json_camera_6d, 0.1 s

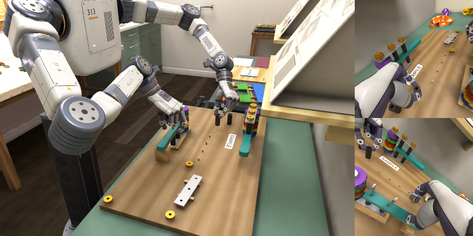R -19 32 884, 1 87 48, 94 15 -30, 35, tips 15 21 124, 23 72 125, 6 72 126, -10 40 66, -21 39 60. L 170 -16 1050, -35 91 23, -53 -39 75, 6, tips 16 -31 124, 16 -59 125, 7 -44 63, -10 -41 57, -22 -41 51. Base. Camera 567, -1 -89 -46
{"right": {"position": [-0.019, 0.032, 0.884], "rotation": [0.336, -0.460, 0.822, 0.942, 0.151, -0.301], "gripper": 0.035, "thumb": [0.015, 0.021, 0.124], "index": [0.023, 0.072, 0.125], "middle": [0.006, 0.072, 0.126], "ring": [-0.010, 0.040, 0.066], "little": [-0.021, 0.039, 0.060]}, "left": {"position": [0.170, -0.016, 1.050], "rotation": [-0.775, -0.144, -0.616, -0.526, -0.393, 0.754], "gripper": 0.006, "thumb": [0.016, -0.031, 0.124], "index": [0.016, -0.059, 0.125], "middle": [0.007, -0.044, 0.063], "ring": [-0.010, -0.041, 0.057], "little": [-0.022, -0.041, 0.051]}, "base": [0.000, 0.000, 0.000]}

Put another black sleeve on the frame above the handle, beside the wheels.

{"right": {"position": [-0.002, 0.023, 0.835], "rotation": [0.268, -0.510, 0.817, 0.963, 0.117, -0.242], "gripper": 0.035, "thumb": [0.015, 0.021, 0.125], "index": [0.023, 0.071, 0.125], "middle": [0.006, 0.072, 0.126], "ring": [-0.010, 0.040, 0.066], "little": [-0.021, 0.039, 0.059]}, "left": {"position": [0.147, -0.038, 1.030], "rotation": [-0.757, -0.132, -0.640, -0.556, -0.384, 0.737], "gripper": 0.000, "thumb": [0.016, -0.042, 0.121], "index": [0.018, -0.049, 0.122], "middle": [0.007, -0.045, 0.063], "ring": [-0.010, -0.042, 0.056], "little": [-0.021, -0.041, 0.051]}, "base": [0.000, 0.000, 0.000]}
